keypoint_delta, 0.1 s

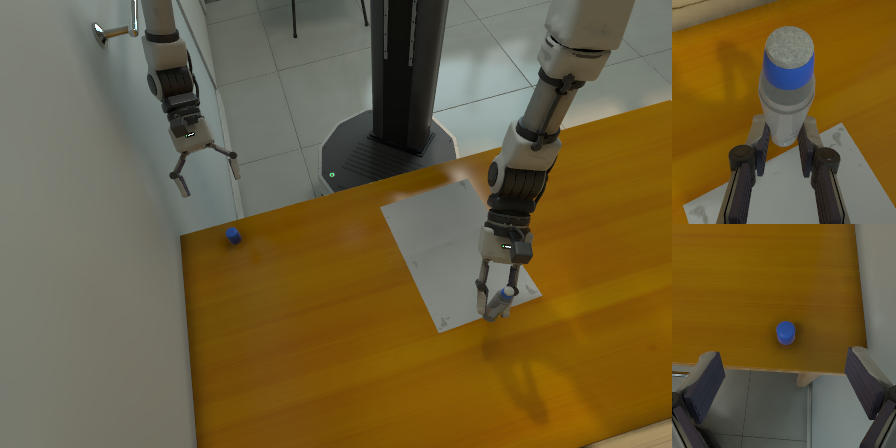R -311 658 496, 26 67 -70, -94 0 -35, 96. L 202 690 242, -14 69 -72, -98 -1 18, 24. Camera 771, -8 85 51, 100 9 0

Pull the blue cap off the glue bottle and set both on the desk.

R500500500 L530527491525499493507498502
